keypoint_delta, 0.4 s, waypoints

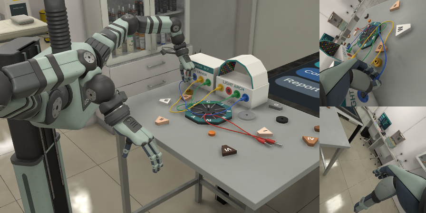R -60 517 743, 0 100 0, 88 0 -48, 81, tips 13 -10 103, 18 89 104, 3 90 105, -11 90 102. L 103 670 1621, -7 99 11, -58 -13 80, 7, tips 13 -27 104, 19 -46 105, 5 -49 105, -9 -35 47. Base. Camera 718, -1 45 89, 100 3 0

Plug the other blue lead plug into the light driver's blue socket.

R500500500 L499499498505501495497499507t501488496i499506498m500506497r500500500 B500500500
